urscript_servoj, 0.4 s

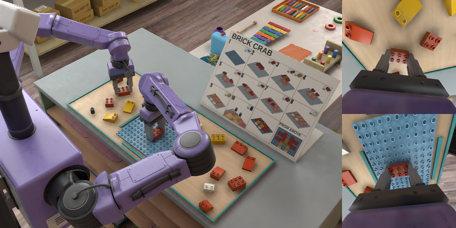R joints 105 23 78 99 -48 -98 7, 460 -20 33, 0 0 -100, -99 -11 0, 46. L joints 126 47 48 102 87 86 -97, 510 246 29, 0 0 -100, -91 41 0, 46. Torso joints 604. Base. Camera -112 -772 1004, 47 55 -68, 76 -65 0
servoj([1.8300, 0.3966, 1.3542, 1.7323, -0.8345, -1.7039, 0.1304]) # right
rq_move(129) # right
servoj([2.2000, 0.8224, 0.8315, 1.7765, 1.5100, 1.4971, -1.6897]) # left
rq_move(129) # left
set_torso([0.604])
set_base([0.000, 0.000, 0.0000])

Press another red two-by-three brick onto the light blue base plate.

servoj([1.8313, 0.3962, 1.3552, 1.7316, -0.8318, -1.7060, 0.1309]) # right
rq_move(89) # right
servoj([2.1974, 0.8225, 0.8311, 1.7759, 1.5101, 1.4949, -1.6901]) # left
rq_move(156) # left
set_base([0.000, 0.000, -0.0002])
